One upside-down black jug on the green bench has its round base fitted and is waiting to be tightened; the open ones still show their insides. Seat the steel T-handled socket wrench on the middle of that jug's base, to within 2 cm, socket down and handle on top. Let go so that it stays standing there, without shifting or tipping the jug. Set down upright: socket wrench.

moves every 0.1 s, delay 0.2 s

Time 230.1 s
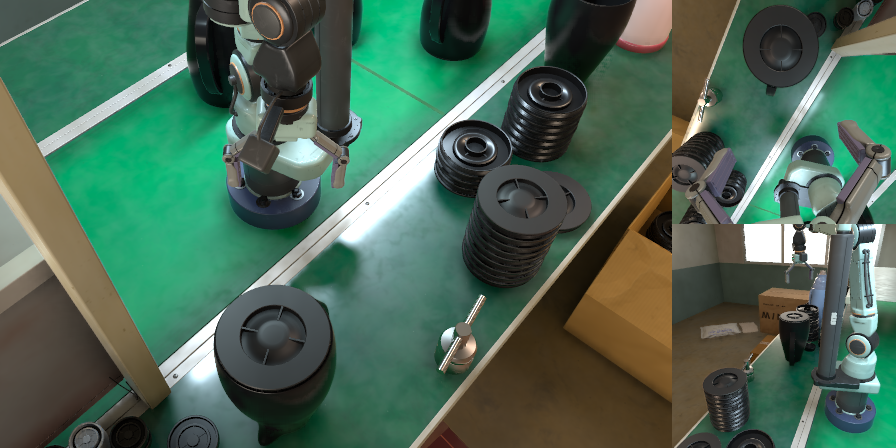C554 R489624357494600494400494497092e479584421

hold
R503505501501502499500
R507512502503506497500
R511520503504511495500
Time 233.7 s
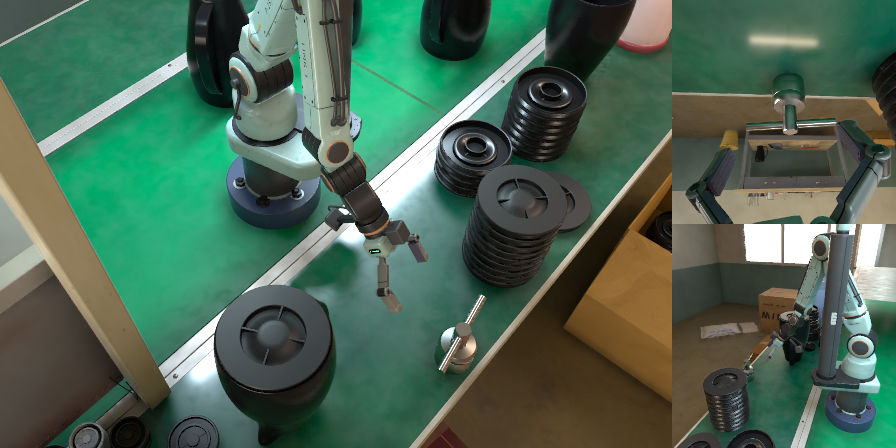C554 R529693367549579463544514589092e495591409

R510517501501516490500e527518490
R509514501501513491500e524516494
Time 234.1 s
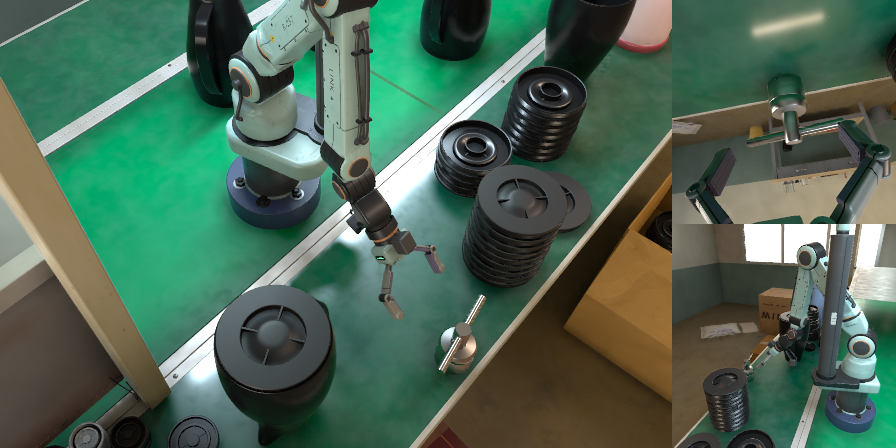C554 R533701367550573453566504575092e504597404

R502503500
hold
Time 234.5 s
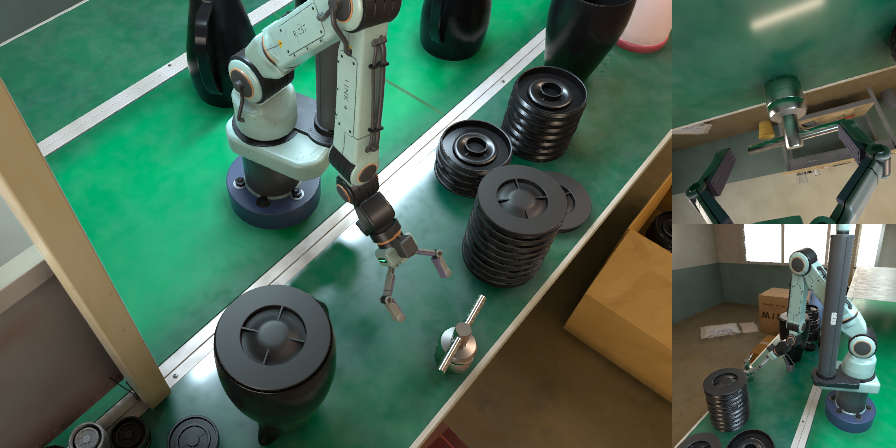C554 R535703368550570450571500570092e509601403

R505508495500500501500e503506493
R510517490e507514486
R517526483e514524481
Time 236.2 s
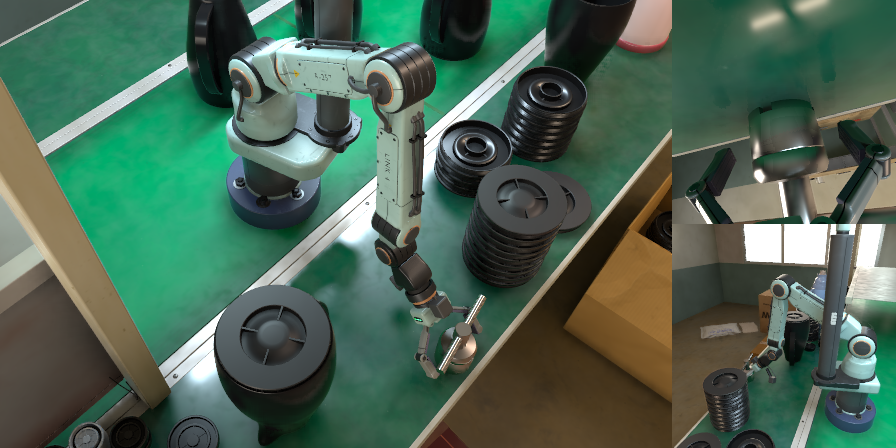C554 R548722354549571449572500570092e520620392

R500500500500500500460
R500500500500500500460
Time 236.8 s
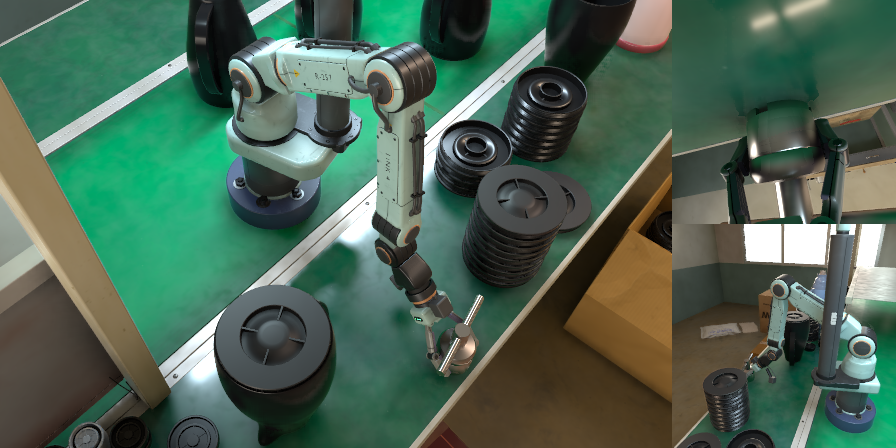C554 R548722354549571449571501570056e520620393

R496468498
R494457498500500500500
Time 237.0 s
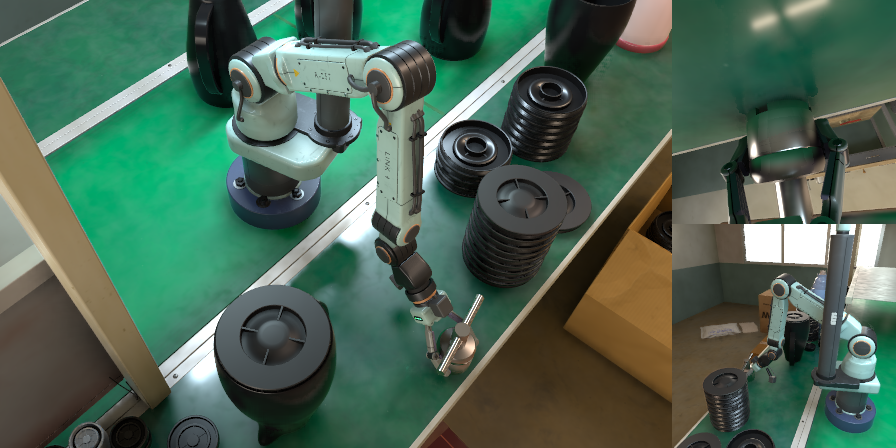C554 R548721354549571449572501570056e520620393

R490447497
R487440496500501500500
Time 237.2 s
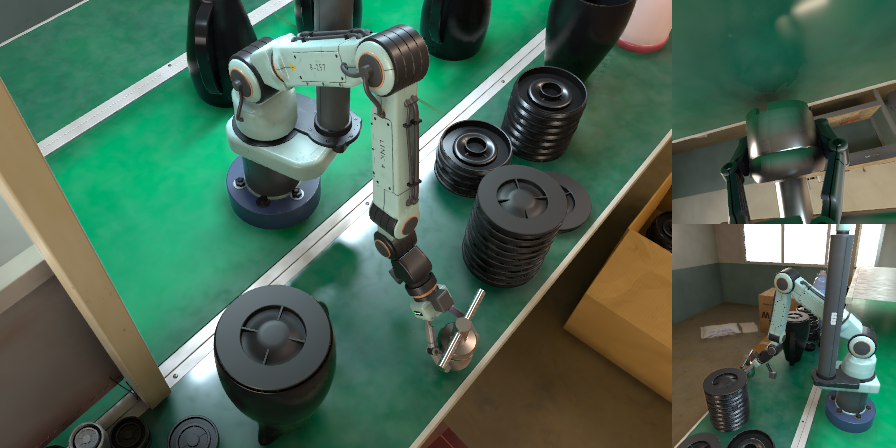C554 R547715354549571450571500570056e518615394

R483437495500504500500
R481436494500507500500
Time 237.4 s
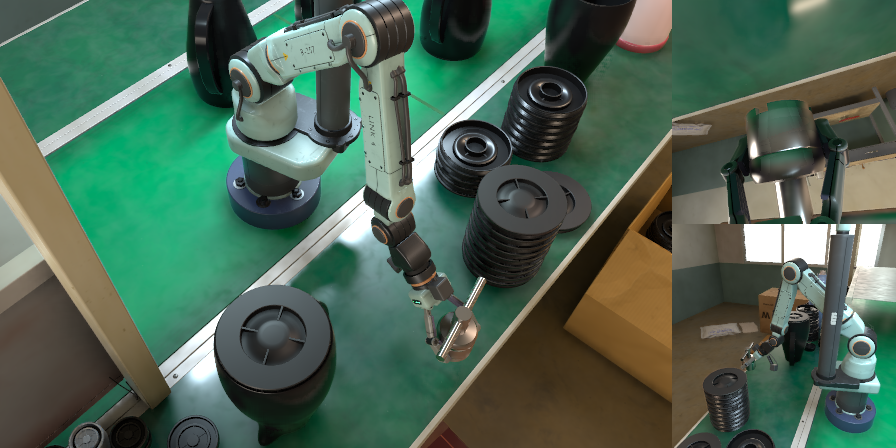C554 R546706353549571450572500570056e513608397

R476437493500509500500
R472439491500511500500
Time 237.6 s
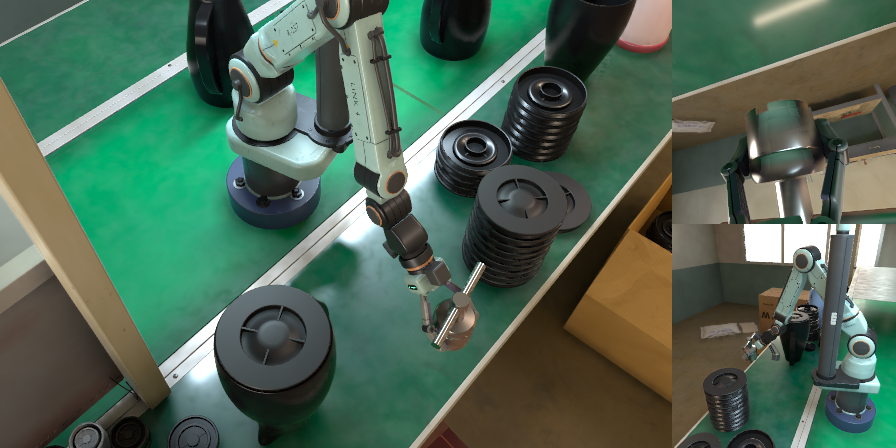C554 R542694352548571448573500568056e506599403

R466442490500513500500
R462445488499514500500
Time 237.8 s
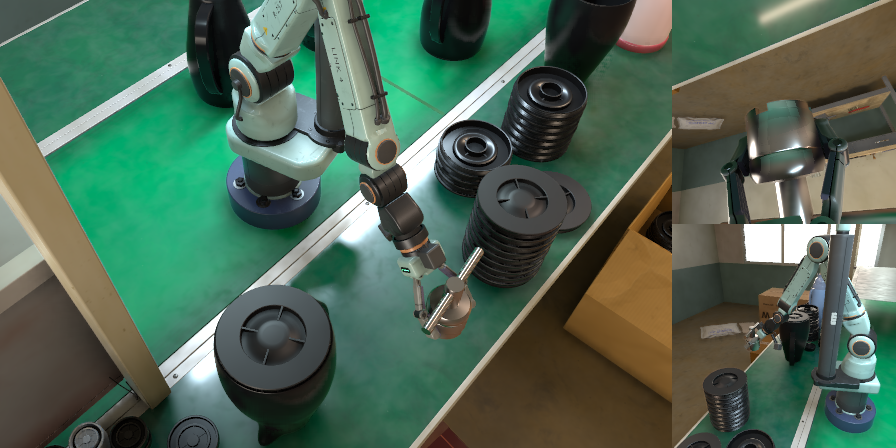C554 R538683351545571446577500564056e499592410

R457451486500514500500
R452456484500514500500
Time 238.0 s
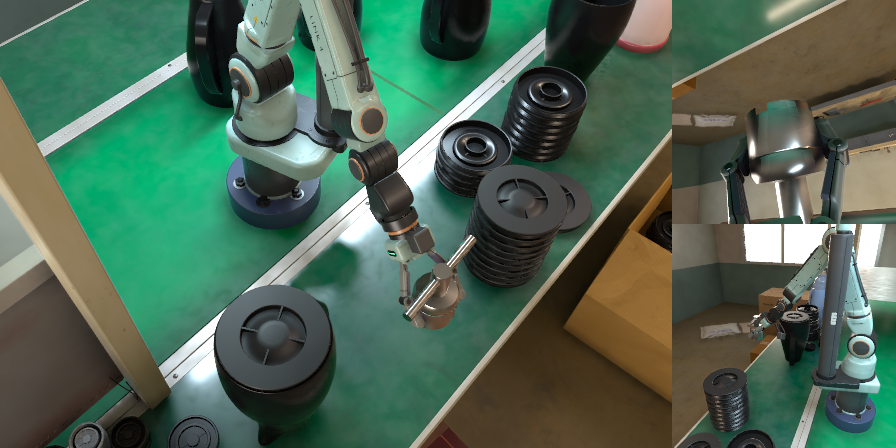C554 R532673350540571443582500557056e492588417

R446464483500514500500
R442472483499513500500
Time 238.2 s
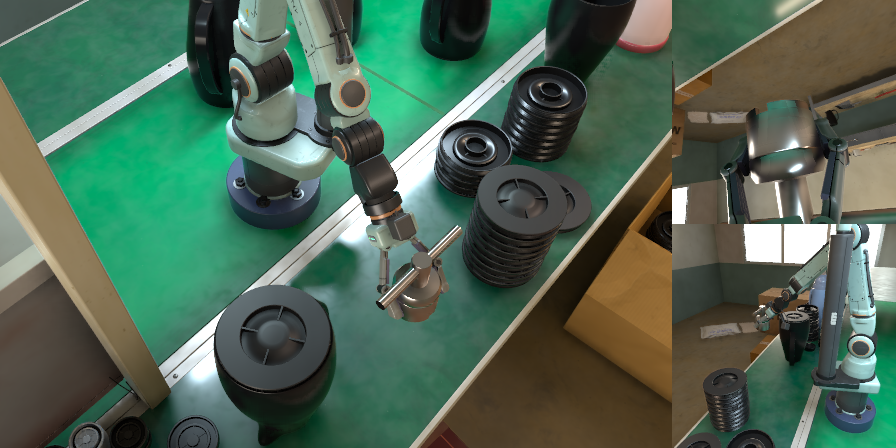C554 R524664347535571439586500550056e485585423

R439483482499512500500
R438491481500511500500
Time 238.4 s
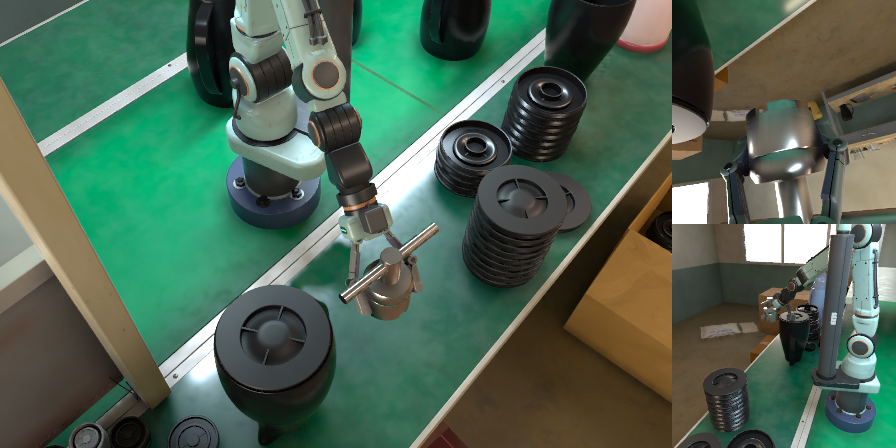C554 R515658344530571436590500543056e480583427

R442499483500509500500
R449505485500506501500
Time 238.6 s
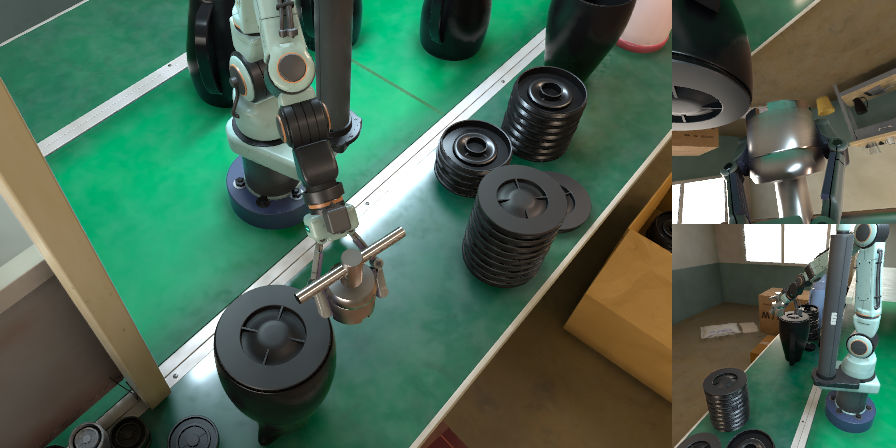C554 R506656342526571434593500538056e477583429

R461508489500504501500
R473507492
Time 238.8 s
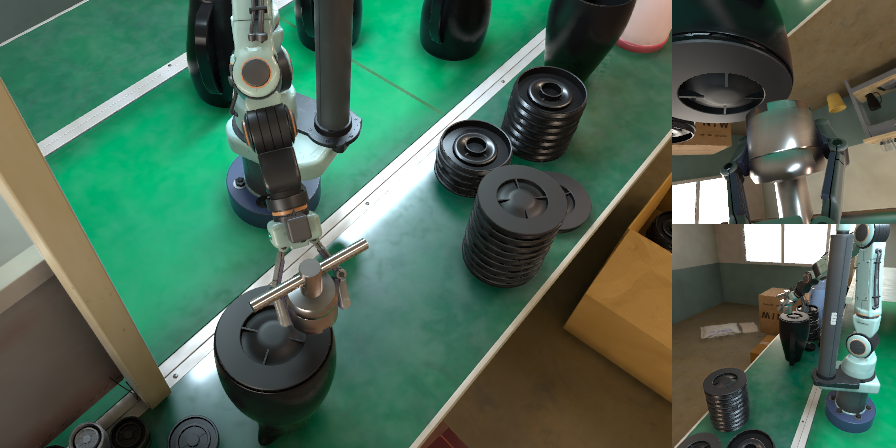C554 R493656338522571433595500531056e476583428

R485504496
hold
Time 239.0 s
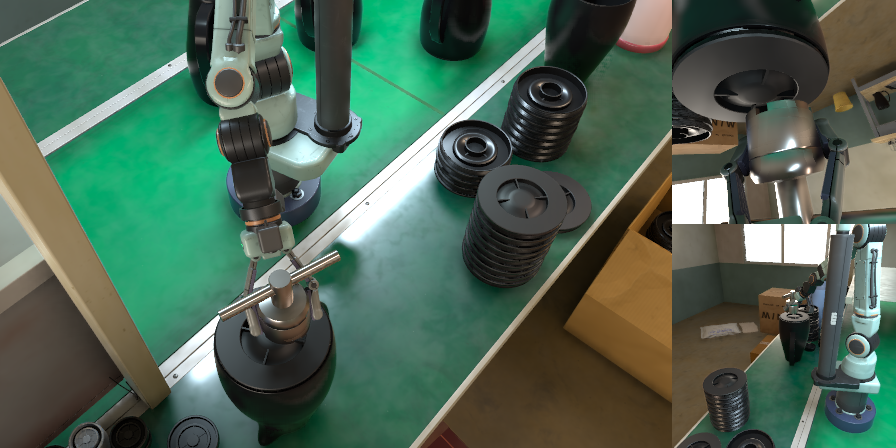C554 R486657336520571433596501529056e476583426

hold
R500499500
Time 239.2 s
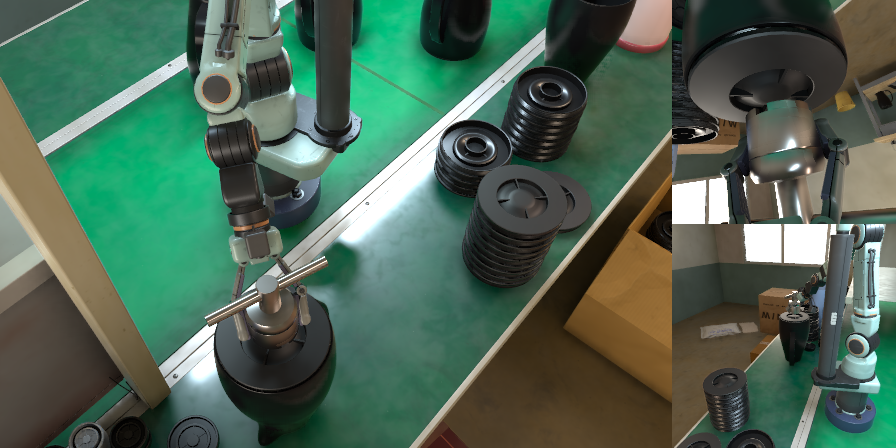C554 R484658335520571432596501529056e476584424

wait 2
R500502500
R500504501
R500506501
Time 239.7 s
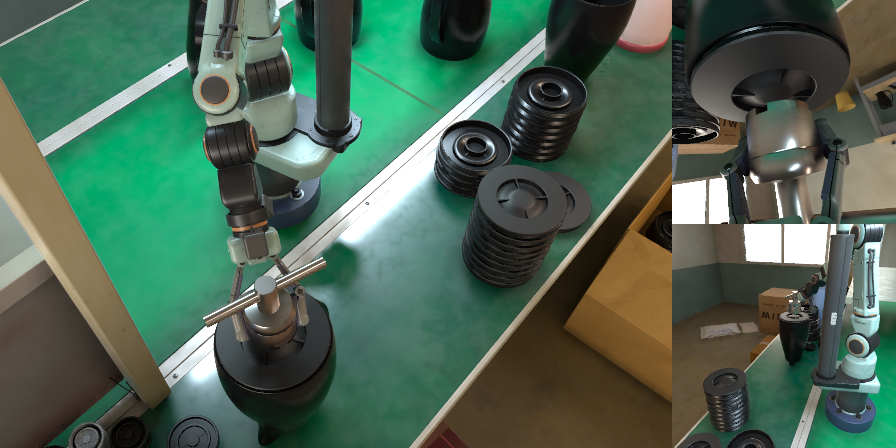C554 R484658335520571432596501529056e476584424

R500506501
R499506500
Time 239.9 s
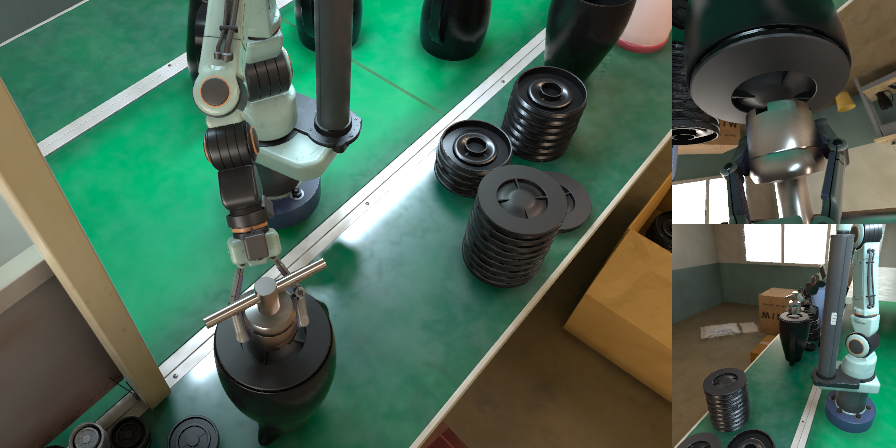C554 R484659335519571432596501529056e477584424

R499506501
R500506501
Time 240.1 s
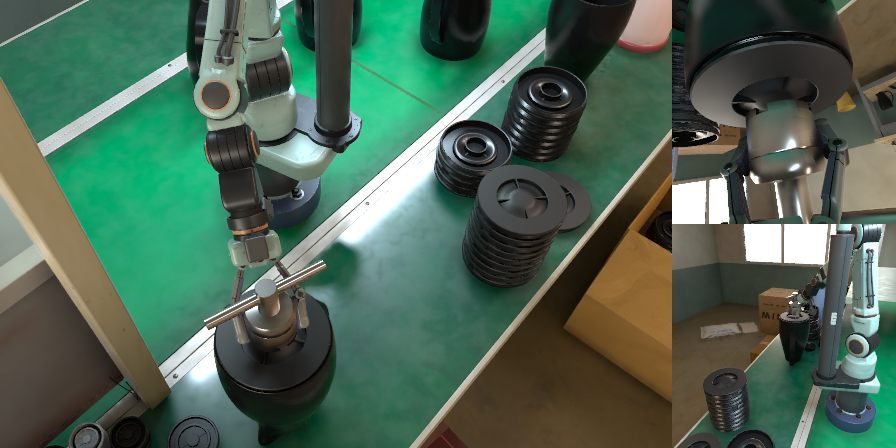C554 R484660335519571432596501529056e477584423

R500506500
R500506500
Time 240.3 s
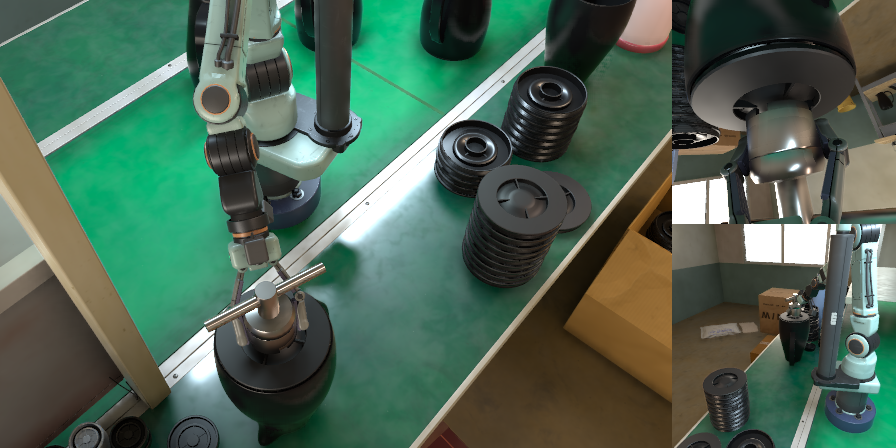C554 R484661335520571432596501529056e477584422

R500506500
R500507501e506502494
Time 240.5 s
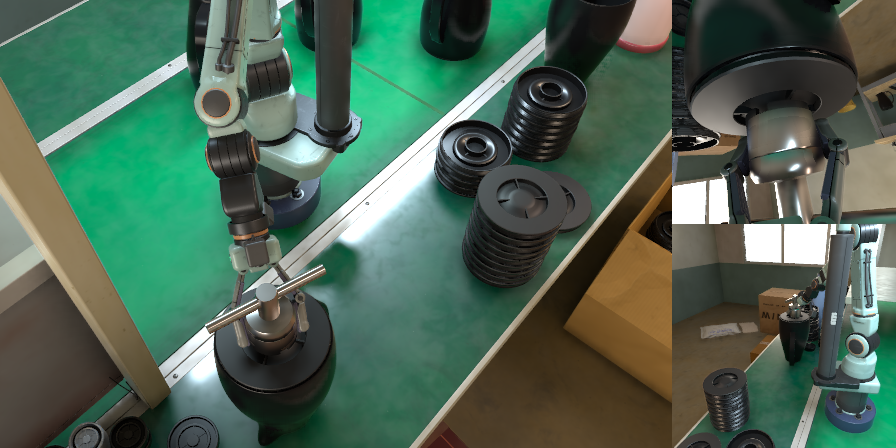C554 R484663335520571432596501529056e477584421

R500499500e500500500
hold
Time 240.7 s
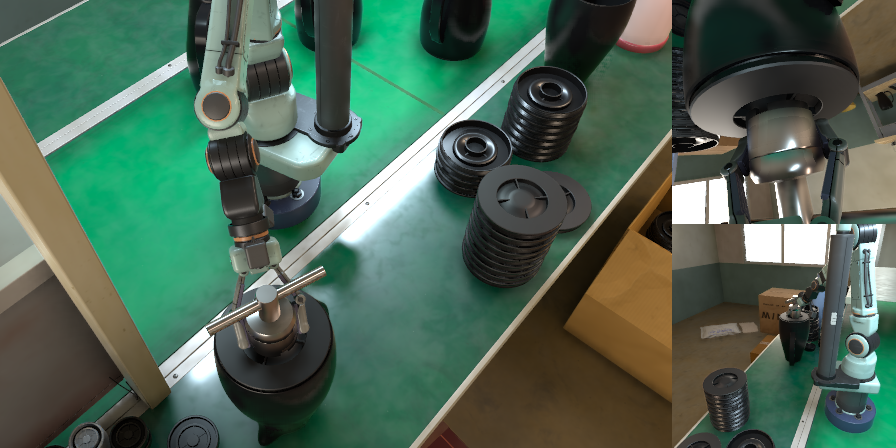C554 R484663335520571432596501529056e477584421

hold
hold
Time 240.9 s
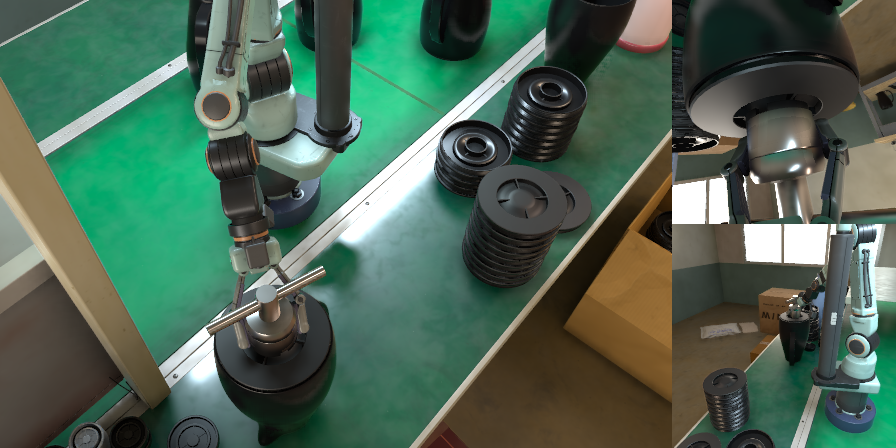C554 R484663335520571432596501528056e478584421

hold
hold
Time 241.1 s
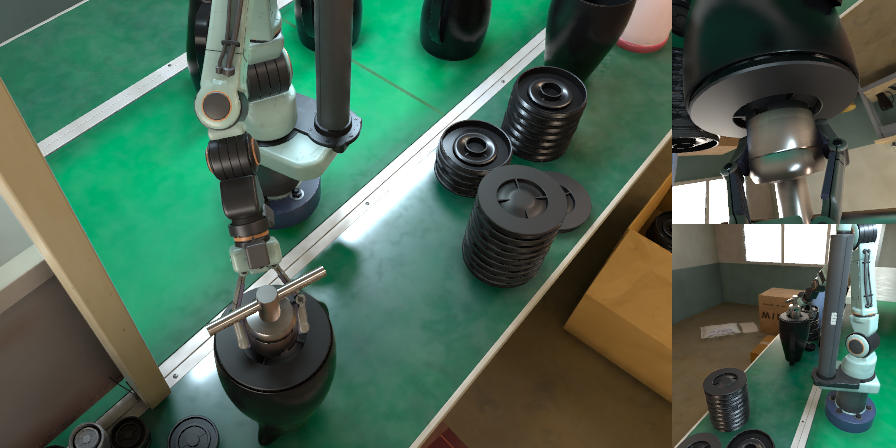C554 R484663335520571432596501529056e478584421

R500500500500500500536
hold
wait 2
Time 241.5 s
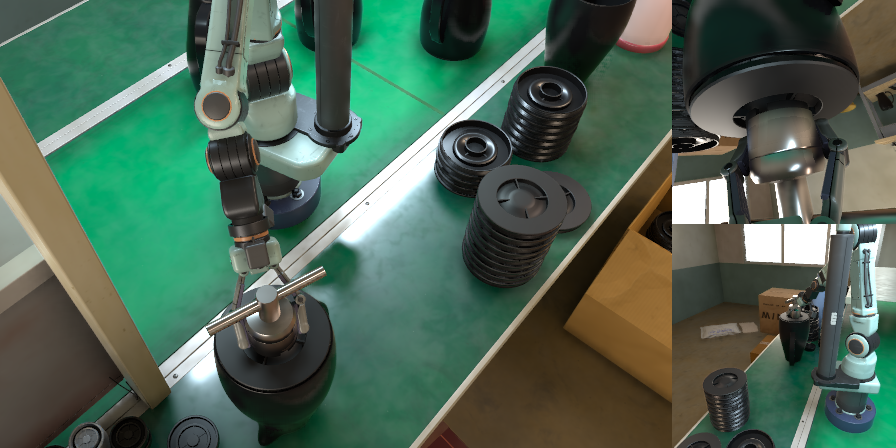C554 R484663335520571432596501529056e478584421

hold
hold
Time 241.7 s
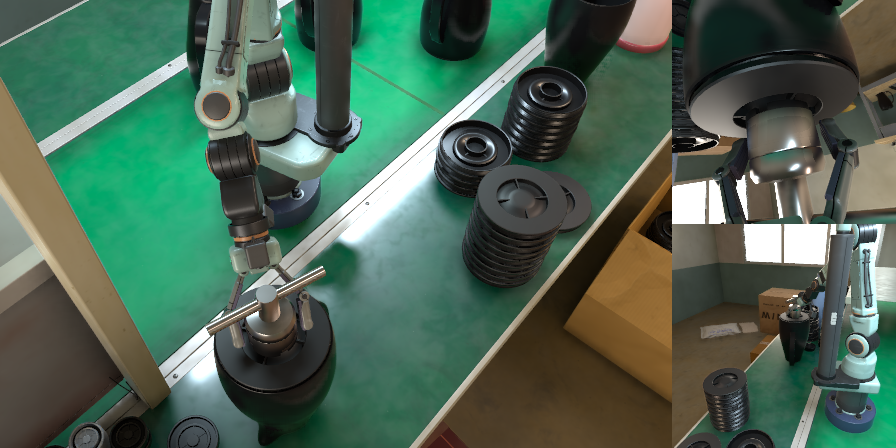C554 R484663335520571432596501529075e478584421

hold
hold
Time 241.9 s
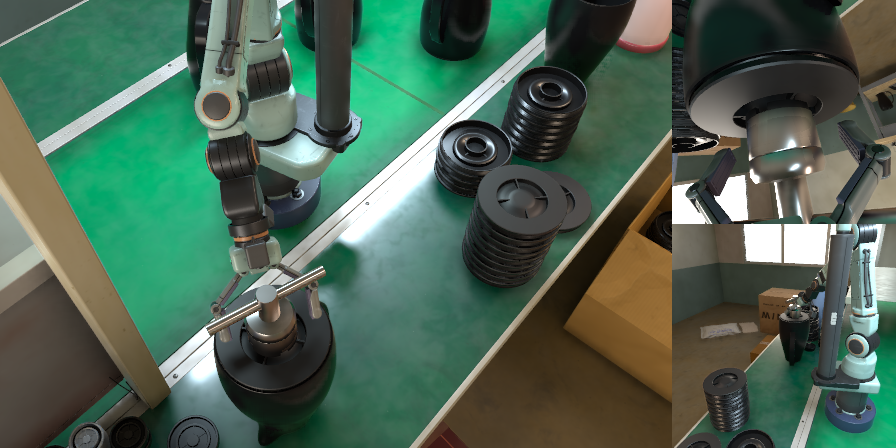C554 R484663335520571432596501529092e478584421

R499497505
R496490513
R493481523
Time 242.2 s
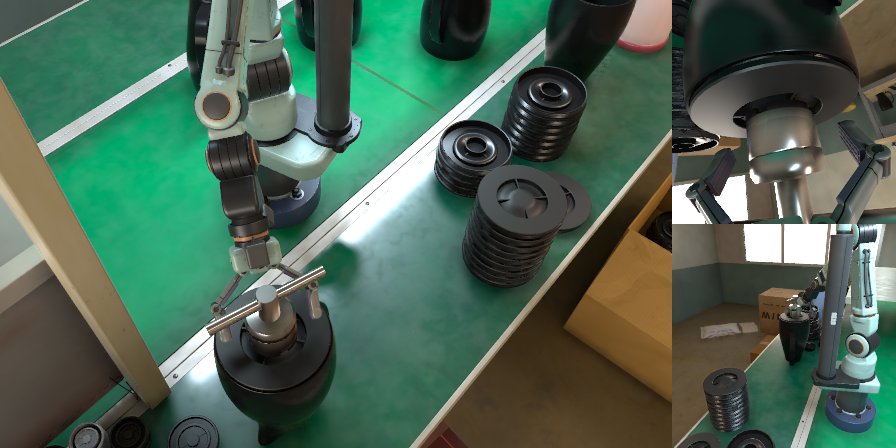C554 R484663335520571432596501529092e478584421

R490473532
R489469536
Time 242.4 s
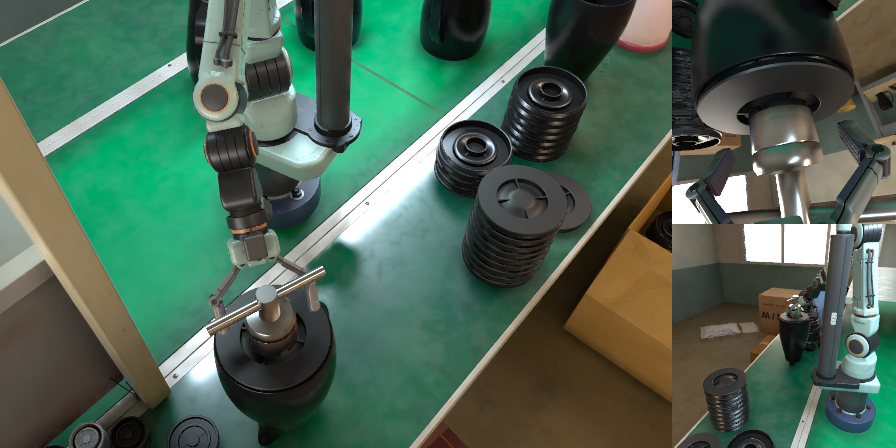C554 R483661338520571432596501529092e477584423

R490468536
R491470532
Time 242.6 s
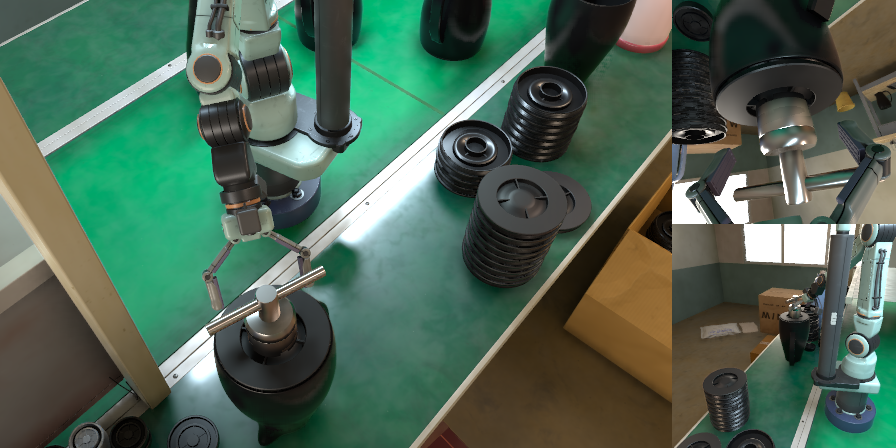C554 R481656344520571432596501529092e473583431

R492474526
R495482518
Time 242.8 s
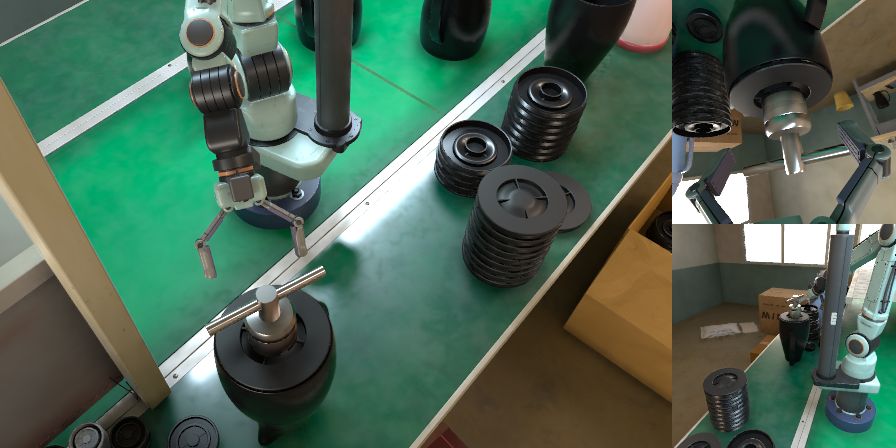C554 R479650350520571432596501529092e469583442

R497491510
hold
